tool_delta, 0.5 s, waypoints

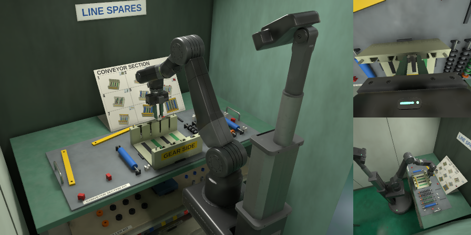R -83 737 1347, 7 99 -10, 84 0 55, 23. Base. Camera 873, 1 49 87, 100 -1 0

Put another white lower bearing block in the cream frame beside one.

R496500505501525500477
